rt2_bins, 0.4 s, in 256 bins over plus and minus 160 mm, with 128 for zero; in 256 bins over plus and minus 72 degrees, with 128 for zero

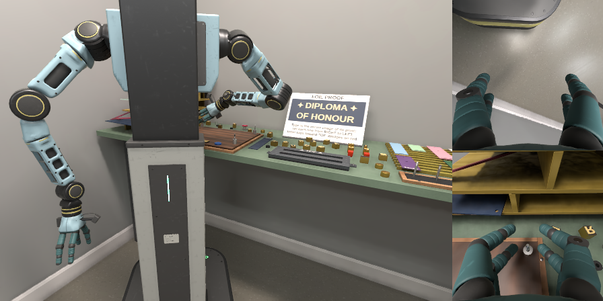R 523 -115 866, 48 68 -55, 82 -58 0, 35, tips 18 -26 131, 19 25 131, -19 25 131, -19 -24 131. L -41 358 480, -19 0 -98, -98 0 19, 112, tips 19 66 131, 19 -66 131, -19 -66 131, -19 66 131. Base. Camera -804 -84 1074, 95 -13 -29, -13 -99 2

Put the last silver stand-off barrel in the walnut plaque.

0 128 128 157 128 128 128 176 128 128 128 128 128 128 128 128 128 128 127 128 128 128 128 128 128 128 0 128 128 128 128 128 128 128 128 128 128 128 128 128 128 128
